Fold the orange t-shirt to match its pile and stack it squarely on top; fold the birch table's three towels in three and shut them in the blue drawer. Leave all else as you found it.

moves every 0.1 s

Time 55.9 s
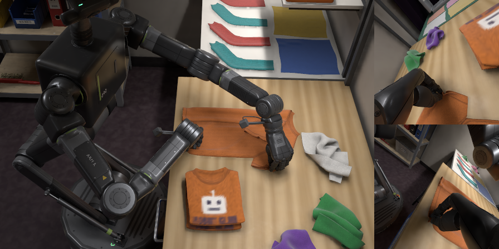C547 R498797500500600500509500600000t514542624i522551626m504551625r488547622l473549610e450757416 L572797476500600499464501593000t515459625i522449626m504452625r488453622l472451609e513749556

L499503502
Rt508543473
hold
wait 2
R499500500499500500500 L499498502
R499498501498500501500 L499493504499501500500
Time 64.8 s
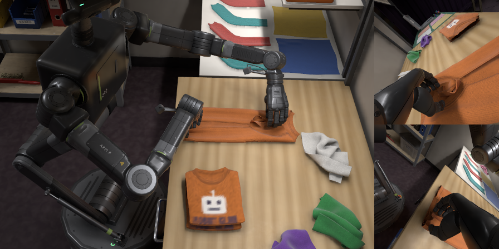C547 R498793516500600491504509600033t515523624i521570625m504571625r488571622l472573609e463755430 L575791527500600494494506600035t515478624i521429626m504428625r488429621l472426609e512753594

R499499498507500500500 L498499498504500500500
L498499499
hold
hold
hold
R499499501 L498498500
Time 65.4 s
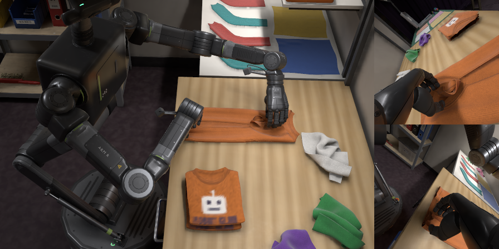C547 R498793516499600496504504600033t515523624i521570625m504571625r488571622l472573609e461756428 L575791527500600496494504600035t515478624i521429626m504428625r488429621l473426609e512752594

R499499503501500500500 L496498502501500499500
R499500505 L495499504
R499500506502500499500 L494499506501500500500
R499500507 L494499507501500500500
R499500507502500499500 L494499508502499500500
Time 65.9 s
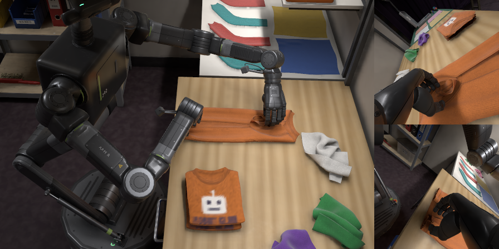C547 R498793519500600498504502600033t515523624i521570625m504571625r488571622l472573609e461757430 L573791530500600498494502600035t515478624i521429626m504428625r488429621l473426609e511753597

R499500508502500500500 L494499508
R499500507 L494498508502500500500
R499500507501499500500 L495498508
R499500507 L495499508
R499500507e504498504 L495499509
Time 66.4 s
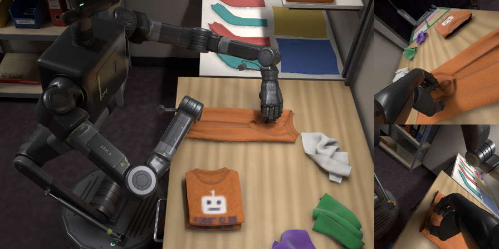C547 R498794523500600500503500600033t515523624i521570625m504571625r488571622l472573609e462758432 L571791534500600500493500600035t515478624i521429626m504428625r488429621l473426609e510753601

R499499506 L495499509
R499499506 L496499510
R499499506 L496499509
R499499505 L497499509
R499499504 L497499508
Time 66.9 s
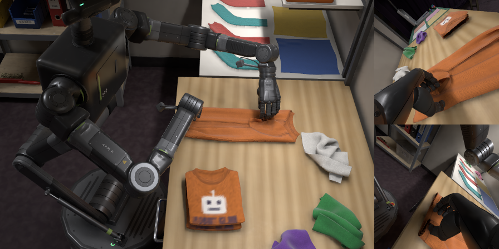C547 R498794527500600500503500600033t515523624i521570625m504571625r488571622l472573609e464758434 L570792539500600500493500600035t515478624i521429626m504428625r488429621l473426609e508754605

R499499503 L498499506
R499499502 L499498504
R499499501 L499498502
Le500497503
hold
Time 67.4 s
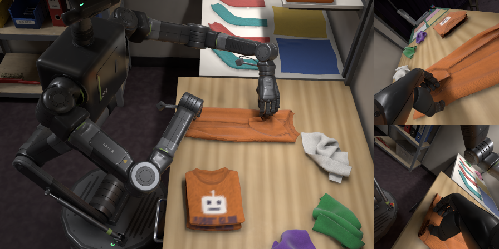C547 R498794527500600500503500600033t515523624i521570625m504571625r488571622l472573609e465758435 L570792541500600500493500600035t515478624i521429626m504428625r488429621l473426609e507754607

hold
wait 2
R499499498 L499500501
R499500496 L500500503
R498500494 L501500505
R498500492500501500500 L502500506
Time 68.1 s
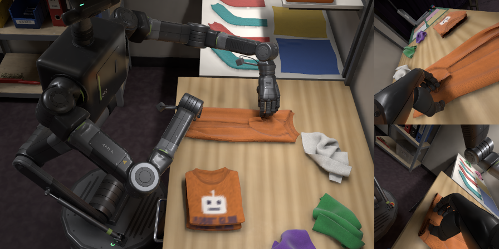C547 R498794526500600500503500600033t515523624i521570625m504571625r488571622l472573609e464758434 L570792542500600500493500600035t515478624i521429626m504428625r488429621l473426609e507753608

R498499490 L502500508
R499499490 L502499508
R498499490 L501498508
R498500489 L500498507500499500500
R498500489 L499496506
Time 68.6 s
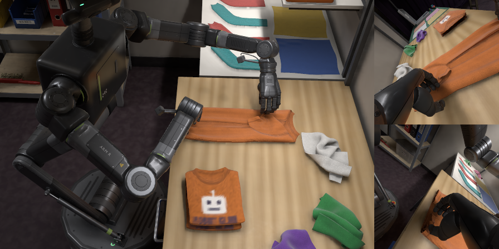C547 R498794521500600500504500600033t515523624i521570625m504571625r488571622l472573609e462758430 L571792546500600500493500600035t515478624i521429626m504428625r488429621l473426609e507753609

R498499489 L499493504500498500500
R499499490 L499490503500498500500
R499499491 L499490503
R499499493 L499492502500499500500
R499499494 L499493501
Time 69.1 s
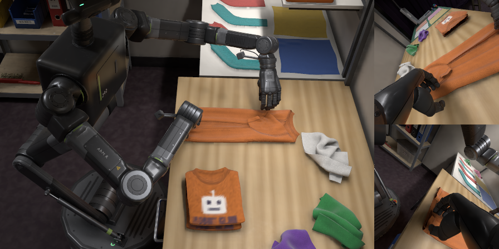C547 R498794517500600500504500600033t515523624i521570625m504571625r488571622l472573609e459758427 L571789548500600500491500600035t515478624i521429626m504428625r488429621l473426609e507752611

hold
L499497500
hold
hold
R499492500501501500500t500495500i500505500m500505500r500505500l500505500 L498493496500497500500t500503500i500496500m500496500r500496500l500496500
R499484499501502500500 L496486491500493500500
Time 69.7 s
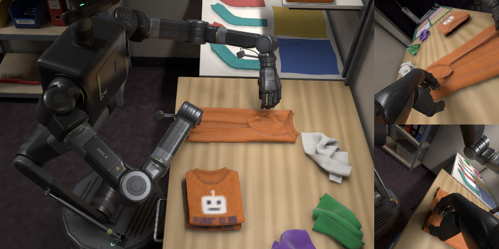C547 R498793516500600501505499600037t515521624i521573625m504573625r487573622l472576609e459757427 L571787547500600500488500599038t515480624i521427626m504426625r488427621l472424609e507751611

R498476498500504499500 L495478485500490500500
R498473496500506500500 L494476482500488500500
R499476495500510500500 L493480478500488500500
R500483493500514500500 L493487477500489499500
R501488491500517500500 L493492476500490499500
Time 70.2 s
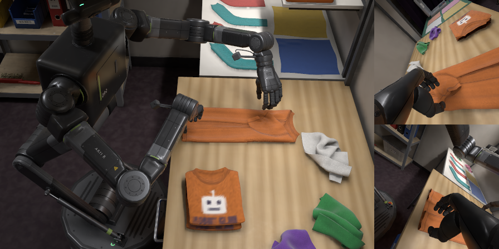C547 R498783514500600500521500598042t515518624i521575625m504576625r487576622l472578609e459753424 L569778538500600500469500595041t515481624i521425626m504424625r488425621l472422609e507750611

R503489488500518500500 L494493477500491500500
R504490486500518500500 L494494477500492500500
R505491484500518500500 L494495477500493500500
R506492481500518500500 L493495477500493500500
R507493478500518500500 L493495477500492500500
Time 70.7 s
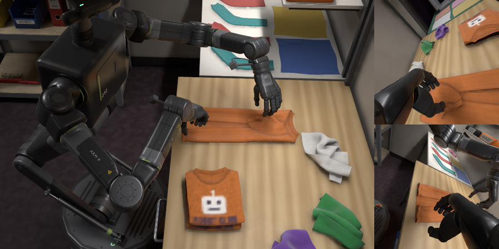C547 R501778506500600500551500586042t515518624i521575625m504576625r487576622l472578609e456751418 L566776526500600500456500590041t515481624i521425626m504424625r488425621l472422609e509751606

R508493475500518500500 L494495477500492500500
R510494473500518500500 L494496478500492500500e505498489
R512494471500518500500 L495496479500492499500
R513495469500518500500e488493486 L495496479500492499500
R514495466500519500500 L495497479500492500500
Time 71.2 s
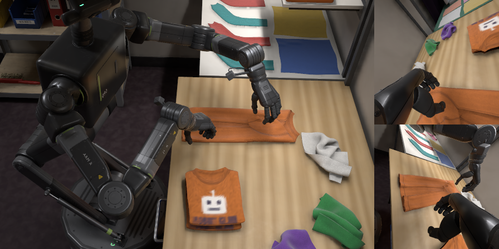C547 R507776492500600501575499566042t515518624i521575625m504576625r487576622l472578609e450749412 L564775516500600500443500582041t515481624i521425626m504424625r488425621l472422609e512750600

R515495464500518500500 L495498480500492500500
R517496461500518500500 L495498480500492500500
R518497459499518500500 L495497480500492500500
R518498457499519500500 L496498480500492500500
R519497455500518500500 L497498481500493499500
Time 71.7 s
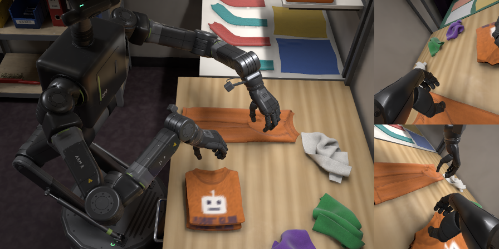C547 R516775471500600501593500538042t515518624i521575625m504576625r487576622l472578609e443747406 L562774505500600500432500574041t515481624i521425626m504424625r488425621l472422609e514751591

R519498456500517500500 L497498483500493499500
R518499461499515499500 L497498486500494500500
R514499469499512499500 L498499489499495500500
R510499476500509500500 L499499493500496500500
R505499487 L498499496500498500500
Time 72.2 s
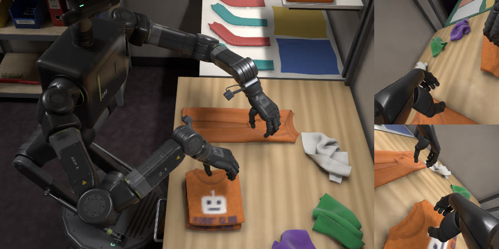C547 R524775456500600501598500518042t515518624i521575625m504576625r487576622l472578609e439745403 L562774500500600500426500568041t515481624i521425626m504424625r488425621l472422609e515751585

hold
hold
R499498501
hold
hold
hold
L500499501
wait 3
B500501504
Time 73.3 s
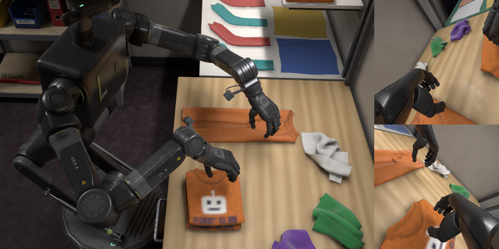C547 R524774454500600501599500517042t515518624i521575625m504576625r487576622l472578609e439745403 L562774499500600500426500567041t515481624i521425626m504424625r488425621l472422609e515751584

B500503517
B501505535
L500499503 B501508550
R501499503499500500500 B501510559
B501510563
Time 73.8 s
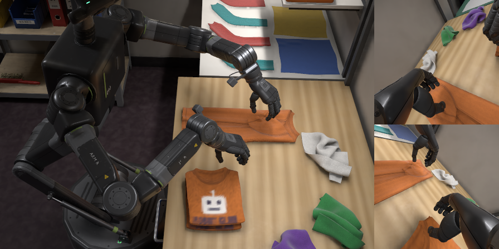C547 R535775473500600501595500531042t515518624i521575625m504576625r487576622l472578609e458745411 L565774523500600500417500556041t515481624i521425626m504424625r488425621l472422609e507751601

B501509558
B501508548
B500506535
B500502517
hold
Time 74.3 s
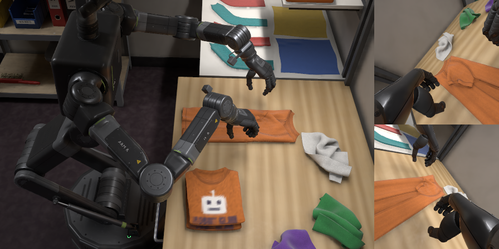C547 R543774497500600500589500545042t515518624i521575625m504576625r487576622l472578609e477745423 L565774551500600500409500542041t515481624i521425626m504424625r488425621l472422609e495751618

hold
hold
hold
hold
R507499504501501500500 L503499500499499500500
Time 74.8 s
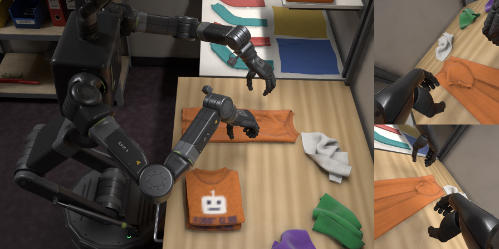C547 R543774496500600500589500545042t515518624i521575625m504576625r487576622l472578609e477745423 L565774550500600500410500543041t515481624i521425626m504424625r488425621l472422609e496751618

R515499507502502500500 L508499498498499500500
R526500511503504500500 L513500496497498500500
R533501514503505500500 L517502495496498500500
R538502515504505500500 L520504495496497500500
R540503515504506499500 L522505495495496500500
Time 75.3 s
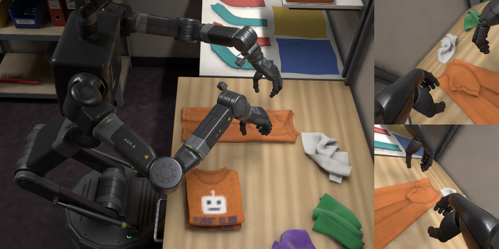C547 R557775502499600506592499539042t515518624i521575625m504576625r487576622l472578609e484746432 L573775548499600495408501540041t515481624i521425626m504424625r488425621l472422609e497751613

R539505514505506499500 L521507495495496500500
R538507513505507499500 L521509495494497500500
R537508511505507499500 L520510495495497500500
R536509509505507499500 L520512495495496500500
R534511507505506500500 L519514495495496500500
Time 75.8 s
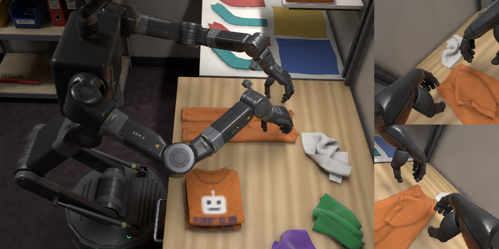C547 R576780508500599514596496529042t515518624i521575625m504576625r487576622l472578609e492747446 L584780545499599486406504534041t515481624i521425626m504424625r488425621l472422609e500751606

R531515505504505500500 L518516496495497500500
R527520504503504499500 L516518496496498499500
R523523502503503499500 L514520497497498499500
R517522501502503499500 L510519497
R511517500502502499500 L507515498499499500500
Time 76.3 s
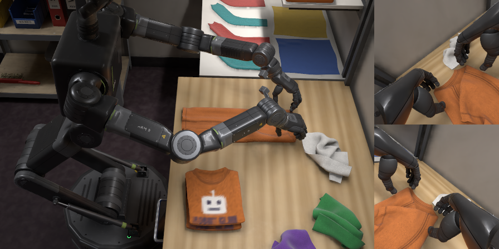C547 R590790510500598520597495522042t515518624i521575625m504576625r487576622l472578609e496748459 L592790543499598480405505530041t515481624i521425626m504424625r488425621l472422609e501752598

R505509500 L503507499
R501503500
hold
hold
hold
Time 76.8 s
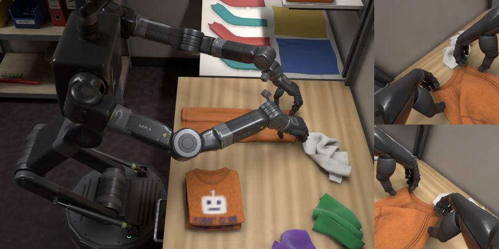C547 R591792511501598521598494521042t515518624i521575625m504576625r487576622l472578609e496749461 L593792543499598479405506529041t515481624i521425626m504424625r488425621l472422609e501752596

R497500501 L497501500
R493502502 L494503499
R492505503 L492505499
R494507502 L494507499
R496506502 L497509499
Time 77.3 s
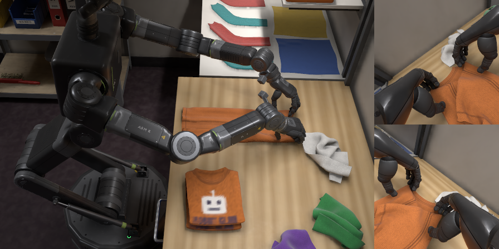C547 R589795512501598521598494521042t515518624i521575625m504576625r487576622l472578609e495751460 L591795542499598479405506529041t515481624i521425626m504424625r488425621l472422609e500754598

R498506501 L499511499
R499504500 L499509499
L498508499
L498507500
L499506500
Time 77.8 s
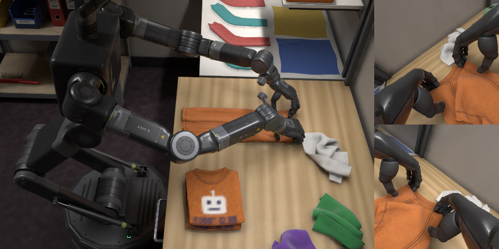C547 R589796512501598521598494521042t515519624i521575625m504576625r487576622l472578609e495751460 L591797542499598479405505529041t515481624i521425626m504424625r488425621l472422609e500755597

R500502500 L499505500t500501501
hold
R499503501 L498504500
hold
R499502500
L499504500
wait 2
Rt500503500i500498500m500497500r500497500l500496500 L498504500t500497500i500504500m500503500r500502500l500502500
